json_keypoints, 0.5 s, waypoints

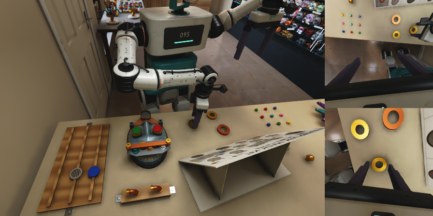R 397 -24 38, 0 0 -100, 88 -47 0, 64. L 330 241 314, 0 0 -100, 0 -100 0, 128. Base. Camera 791 -383 610, -65 29 -70, 38 93 4
{"right": {"points": [397.2, -24.4, 158.1, 359.9, -4.3, 38.3, 433.8, -43.9, 37.9]}, "left": {"points": [329.9, 240.7, 433.6, 330.0, 166.6, 313.6, 329.9, 314.6, 313.5]}, "base": [0.0, 0.0, 0.000]}

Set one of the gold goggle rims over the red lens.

{"right": {"points": [398.0, -26.1, 138.1, 360.7, -5.9, 18.3, 434.5, -45.7, 17.9]}, "left": {"points": [330.0, 240.6, 433.5, 330.1, 166.5, 313.6, 329.9, 314.5, 313.5]}, "base": [-0.1, -0.1, 0.000]}
